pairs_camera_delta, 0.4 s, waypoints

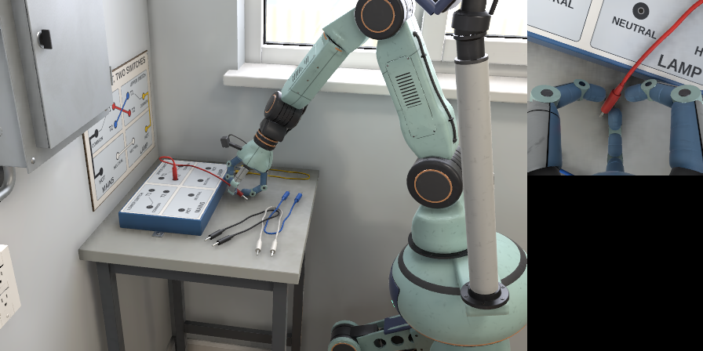R -73 41 1433, -49 80 35, 31 -22 93, 26, tips 0 -21 133, 18 11 132, -18 10 132. Base. Camera 1465, 1 -90 -43

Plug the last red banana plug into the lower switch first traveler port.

grip=-9 thumb thumb_x=+0 thumb_y=+5 thumb_z=+0 index index_x=-4 index_y=-2 index_z=+0 middle middle_x=+4 middle_y=-2 middle_z=+0
